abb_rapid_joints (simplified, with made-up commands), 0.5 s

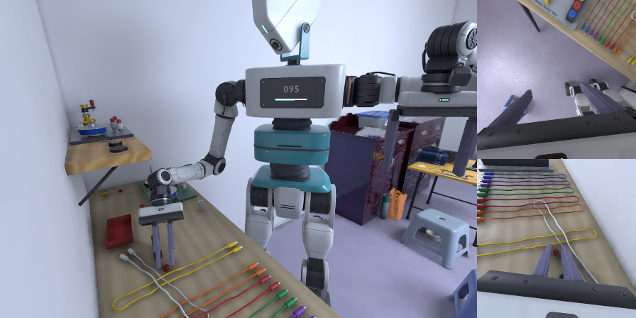R joints -5 15 18 102 46 -71 133, 480 -317 24, 58 34 -74, 51 -86 0, 25. L joints 99 72 -79 123 -76 105 -127, 349 311 318, 0 0 -100, 0 -100 0, 128. Torso joints 389. Base. Camera 935 51 515, -91 -27 -32, -28 96 -3
T_ROB_R: MoveAbsJ [-4.8,15.1,18.0,101.9,46.1,-71.3,133.0], v10, fine, tool0;
T_ROB_R: g_MoveTo 25.0;
T_ROB_L: MoveAbsJ [99.1,72.3,-78.8,123.4,-76.4,104.9,-126.8], v10, fine, tool0;
T_ROB_L: g_MoveTo 128.0;
Set_torso [389.3];
Set_base [0.0,0.0,0.0];

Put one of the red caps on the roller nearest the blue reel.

T_ROB_R: MoveAbsJ [-5.7,15.9,19.0,104.5,47.2,-73.4,133.8], v30, fine, tool0;
T_ROB_R: g_MoveTo 9.1;
